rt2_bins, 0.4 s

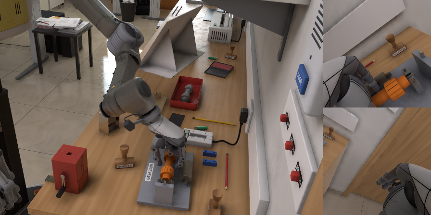R 525 -424 230, 0 0 -100, 100 0 0, 104, tips 9 -10 133, 25 112 135, 7 113 135, -11 113 131. L 711 -5 56, 0 0 -100, -95 -30 0, 21, tips 14 -25 134, 16 -76 136, 7 -47 76, -11 -44 68. Base. Camera 988 -705 690, -35 79 -51, 90 44 6

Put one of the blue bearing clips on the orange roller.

0 128 128 128 128 128 128 0 128 128 128 128 128 128 128 128 128 128 128 128 129 131 143 128 128 128 197 127 130 128 128 126 127 128 128 129 128 128 129 128 128 128
